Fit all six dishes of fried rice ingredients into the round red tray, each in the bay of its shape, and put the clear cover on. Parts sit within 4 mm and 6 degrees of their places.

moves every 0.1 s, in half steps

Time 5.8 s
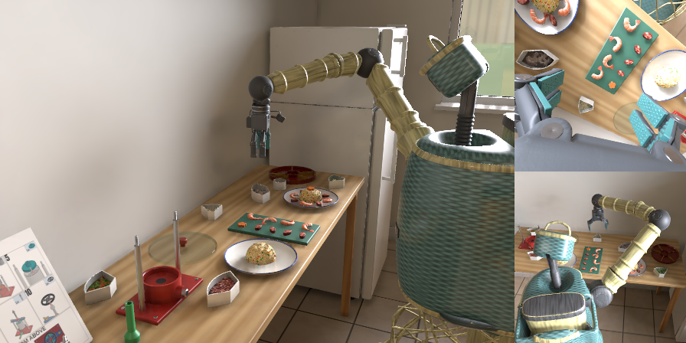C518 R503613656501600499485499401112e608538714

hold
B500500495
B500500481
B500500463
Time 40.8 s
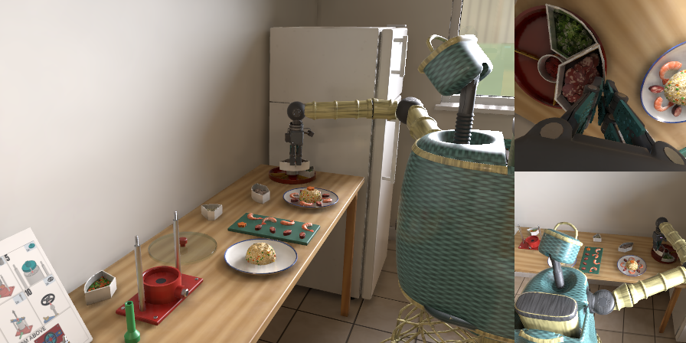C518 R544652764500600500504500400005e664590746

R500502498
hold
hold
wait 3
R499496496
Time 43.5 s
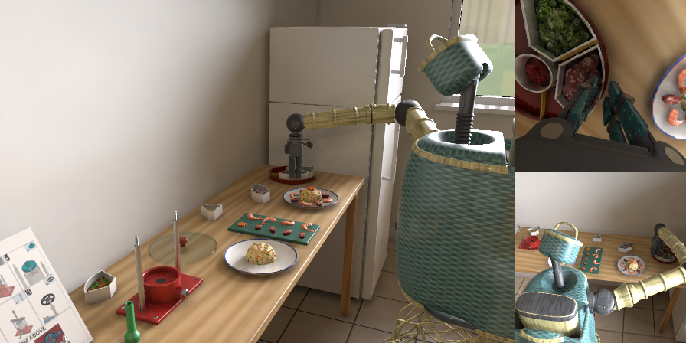C518 R543665763500600500505500400021e662593747

R497462495e502498500
R492454489
R482460481
R472478471
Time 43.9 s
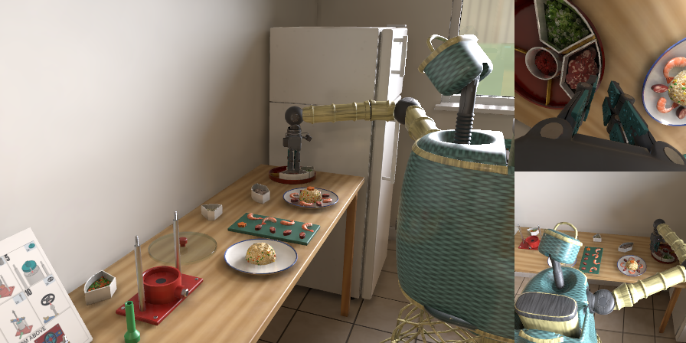C518 R540656760500600500505500400021e661591746

R461494459
R450500447
R440498437e445484493
R428496427e433484489
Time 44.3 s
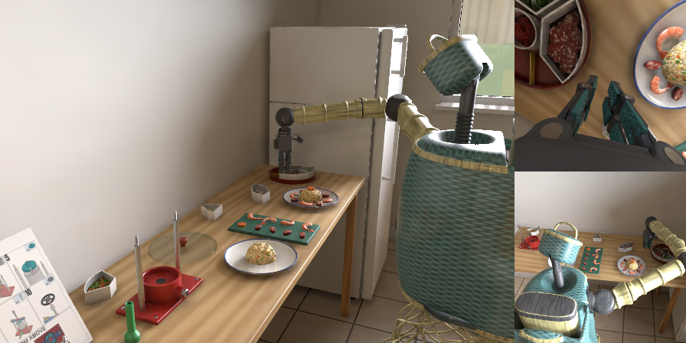C518 R529656748501600500505500400021e651587745

R416498415e417482484
R405498401500498502500
R397498392
R394498389e386478462
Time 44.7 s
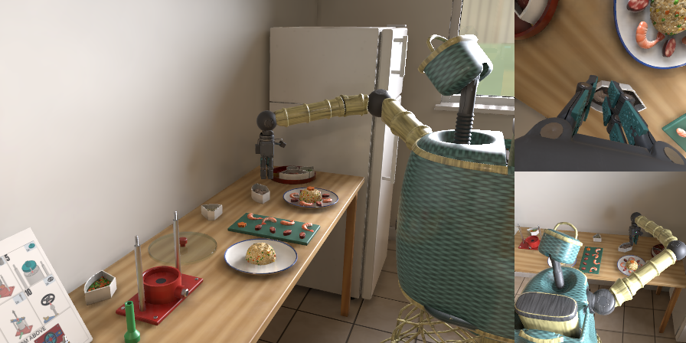C518 R507656726500600500506500400021e629581739

R390498388e383486456
R390498388e381488448
R392498389e384490442
R397498392e390498439
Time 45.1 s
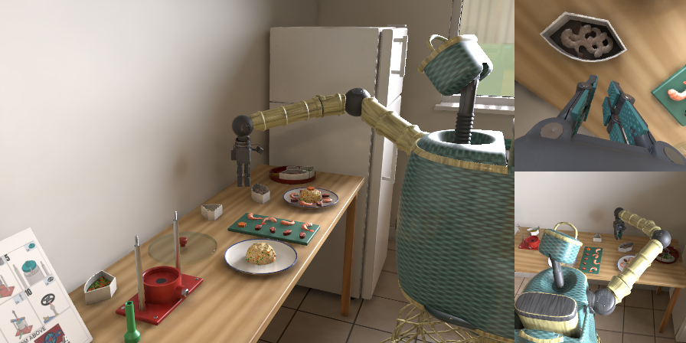C518 R486656704501600500506500400021e603578728

R405498403e399498437
R415498413e412502440
R426498425e426504446
R438498437e439504451
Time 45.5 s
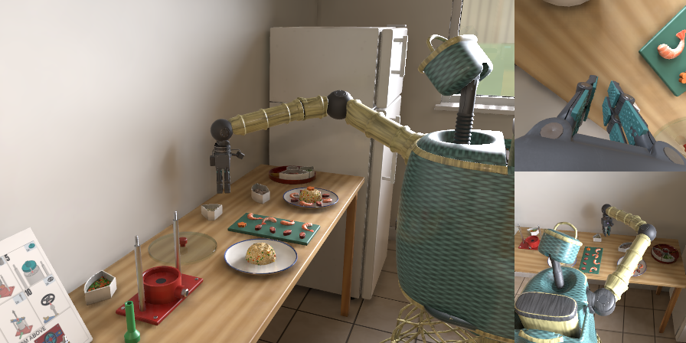C518 R465656683501600500506500400021e582578714

R449500449e451504457
R459500459e460506465
R470504471
R482512481
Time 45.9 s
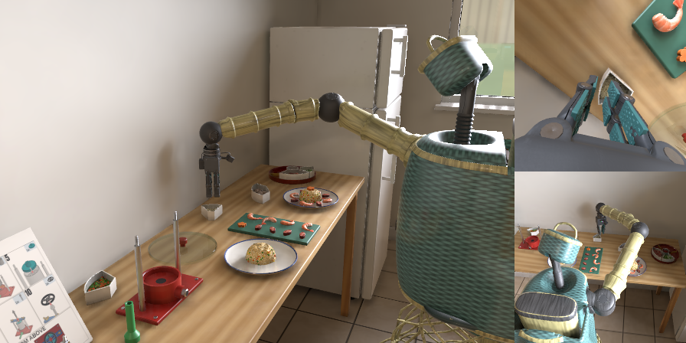C518 R457657675500600500506500400021e573580706

R492516491
R497512496
hold
hold
R500500500
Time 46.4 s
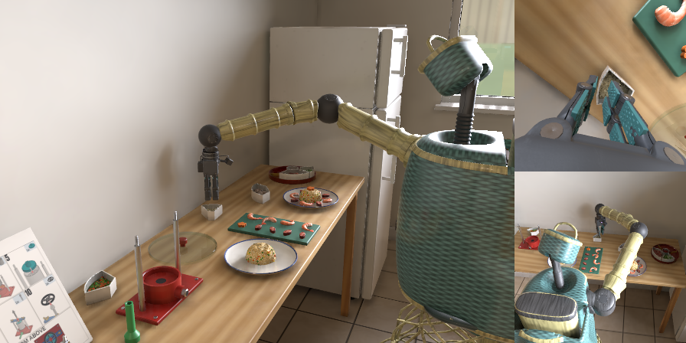C518 R456659674500600500506500400021e572581705

hold
hold
R502500500
hold
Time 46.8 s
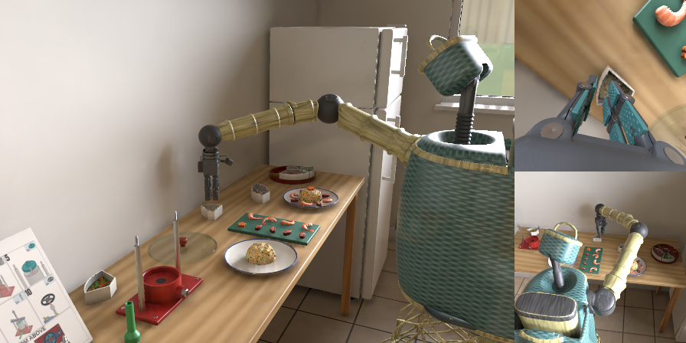C518 R457660674500600500506500400021e572581705

R500510502
R500522500
R500532498
R500534498
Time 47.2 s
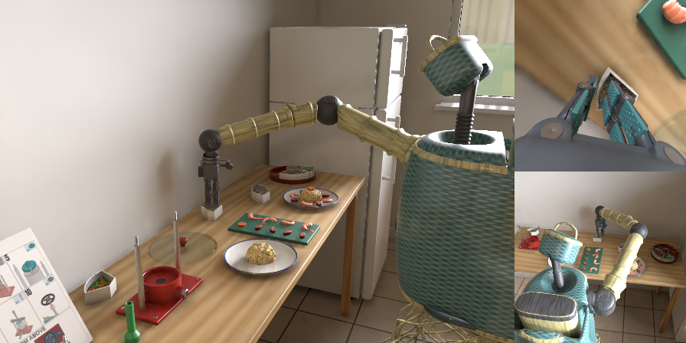C518 R457665674500600500506500400021e571582706

R500526500e497518505
R500518500500500500479
hold
hold
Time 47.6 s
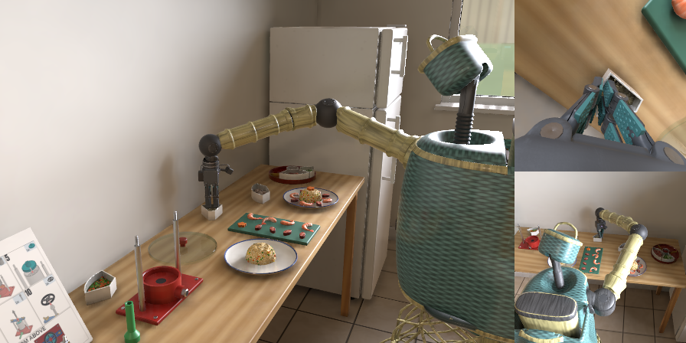C518 R457669674500600500506500400005e571585706

hold
R500496500
R500484500
R502464500
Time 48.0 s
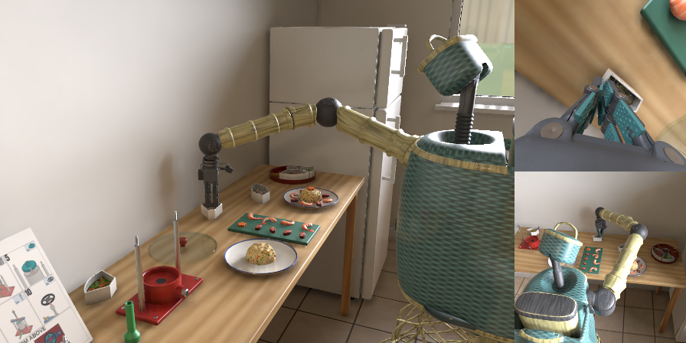C518 R456667674500600500506500400005e571584706

R504438501500498500500
R508422509500494500500e515470503
R513428522500488500500e521478512
R521450534500482500500
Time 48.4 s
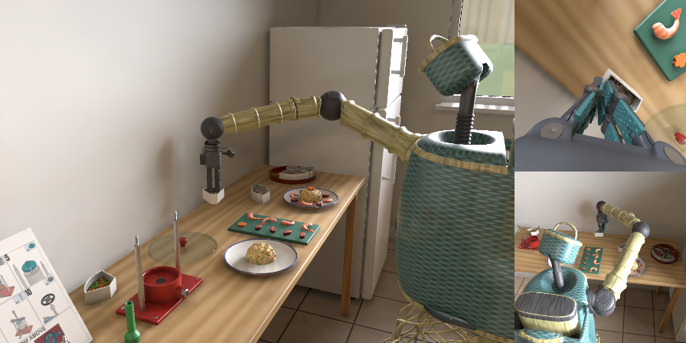C518 R459652677500600500513500401005e574578707

R530474549500474498500
R537490560500466498500e543506540
R546500574500458500500e551514551
R555502589500452500500e560514555
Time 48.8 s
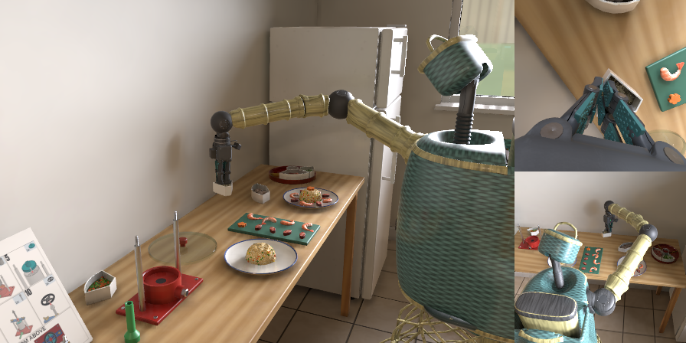C518 R468650692500600500540500408005e584578716

R564498603500444498500e571514557
R570498612500438498500e577518558
R576500623500432498500e585522558
R582500632500428498500e589522556
